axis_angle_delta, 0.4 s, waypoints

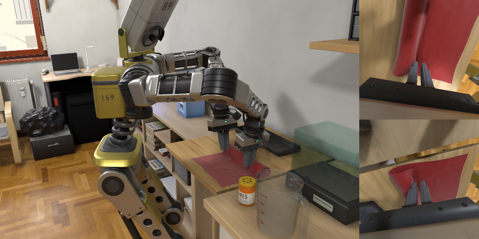R 424 -162 46, -7 16 -98, -92 -39 0, 10. L 361 -11 46, 7 -16 -98, -92 -38 0, 9. Base. Camera 175 -1191 568, 1 95 -32, 100 -2 -4

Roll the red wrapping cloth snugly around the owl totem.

right position: -0.6 -0.3 -2.2; rotation: -0.93 -0.05 -0.36 0.1; gripper: 1.0
left position: -0.5 -0.2 -2.3; rotation: -0.32 -0.86 0.40 0.1; gripper: 1.0
base: 0.0 0.0 0.0
